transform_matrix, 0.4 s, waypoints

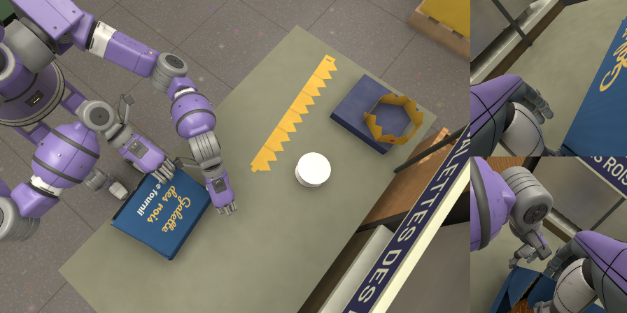R 511 74 192, 16 0 -99, 99 2 16, 36, tips 15 22 125, 21 72 125, 4 74 126, -13 72 122. L 666 113 54, 0 1 -100, -88 48 0, 48, tips 15 -15 124, 21 -78 126, 4 -78 125, -12 -79 121. Base. Camera 825 -4 1018, -20 25 -95, 79 61 0
right matrix: -0.017 0.987 0.162 0.511 1.000 0.017 0.001 0.074 -0.001 0.162 -0.987 0.192; gripper: 0.036; thumb: 0.015 0.022 0.125; index: 0.021 0.072 0.125; middle: 0.004 0.074 0.126; ring: -0.013 0.072 0.122
left matrix: -0.481 -0.877 -0.001 0.666 -0.877 0.481 0.005 0.113 -0.004 0.004 -1.000 0.054; gripper: 0.048; thumb: 0.015 -0.015 0.124; index: 0.021 -0.078 0.126; middle: 0.004 -0.078 0.125; ring: -0.012 -0.079 0.121
base: 0.000 0.000 0.000

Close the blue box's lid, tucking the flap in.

right matrix: -0.013 0.911 0.411 0.491 1.000 0.013 0.002 0.073 -0.003 0.411 -0.912 0.143; gripper: 0.025; thumb: 0.016 0.031 0.123; index: 0.021 0.067 0.125; middle: 0.004 0.071 0.125; ring: -0.013 0.074 0.122
left matrix: -0.480 -0.877 -0.002 0.667 -0.877 0.480 0.005 0.114 -0.003 0.004 -1.000 0.053; gripper: 0.049; middle: 0.004 -0.079 0.125
